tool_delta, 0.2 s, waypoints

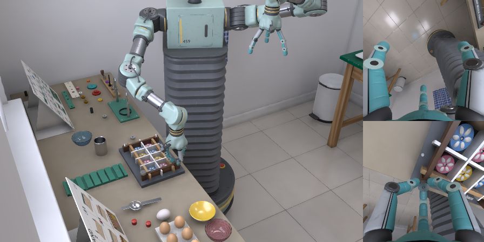R -30 1138 1357, 0 100 0, -37 0 93, 19, tips 0 -17 146, 16 8 146, -15 9 146. L 359 694 1564, 0 100 0, -93 0 -37, 142, tips 0 82 147, 71 -41 147, -71 -41 147. Base. Camera 1200, 0 56 83, 100 1 0

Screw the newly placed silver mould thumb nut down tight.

R499501499500500573485t500509496i488495494m511494494 L500500500500500500500 B500500500
